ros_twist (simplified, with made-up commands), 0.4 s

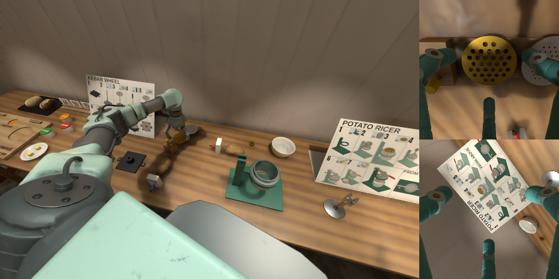R 436 -437 392, 70 -11 -71, -30 85 -43, 98, tips 0 -57 147, 49 28 147, -50 28 147. L 521 479 54, 1 4 -100, 92 38 3, 88, tips 0 52 147, 45 -26 147, -45 -26 147. Base. Head 30 49. Camera 92 39 684, 57 33 -75, 50 -87 0

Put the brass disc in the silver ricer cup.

right_twist: {linear: {x: 0.001, y: -0.009, z: -0.011}, angular: {x: 0.00, y: 0.00, z: 0.00}}
right_gripper: {position: 0.099}
right_thumb: {thumb_x: 0.000, thumb_y: 0.000, thumb_z: 0.000}
right_index: {index_x: 0.000, index_y: 0.000, index_z: 0.000}
right_middle: {middle_x: 0.000, middle_y: 0.000, middle_z: 0.000}
left_twist: {linear: {x: -0.002, y: 0.003, z: -0.004}, angular: {x: -0.03, y: 0.01, z: -0.01}}
left_gripper: {position: 0.089}
left_thumb: {thumb_x: 0.000, thumb_y: 0.000, thumb_z: 0.000}
left_index: {index_x: 0.000, index_y: 0.000, index_z: 0.000}
left_middle: {middle_x: 0.000, middle_y: 0.000, middle_z: 0.000}
cmd_vel: {linear: {x: 0.000, y: 0.000}, angular: {z: 0.000}}
head: {pan: 0.00, tilt: 0.00}
